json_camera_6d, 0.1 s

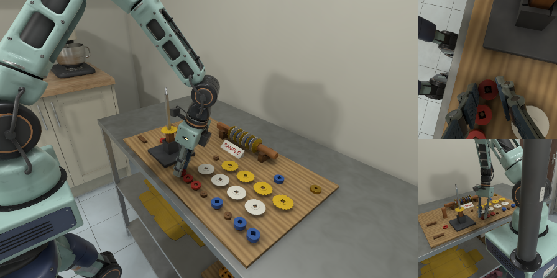R -88 91 767, -29 76 59, 40 -46 79, 30. Base. Camera 510, 1 -86 -50
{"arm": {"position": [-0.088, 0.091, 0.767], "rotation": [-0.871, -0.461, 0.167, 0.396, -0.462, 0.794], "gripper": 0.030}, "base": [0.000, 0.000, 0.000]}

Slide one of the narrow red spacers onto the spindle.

{"arm": {"position": [-0.088, 0.088, 0.765], "rotation": [-0.872, -0.461, 0.167, 0.396, -0.462, 0.793], "gripper": 0.020}, "base": [0.000, 0.000, 0.000]}
